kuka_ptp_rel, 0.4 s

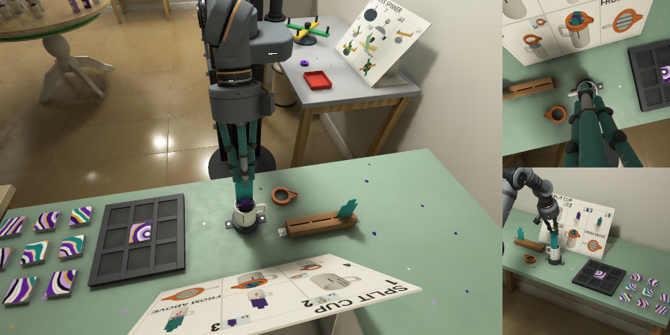R joints 32 -31 31 97 -7 33 -40, 690 -89 1001, 39 0 -92, 46 -87 19, 24. Torso joints 786. Camera 1018 -137 1427, -63 12 -76, 19 98 0

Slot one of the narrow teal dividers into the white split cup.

PTP_REL {A1 0.52, A2 -0.68, A3 5.58, A4 2.57, A5 2.51, A6 -9.11, A7 2.36}
GRIP(18.2)
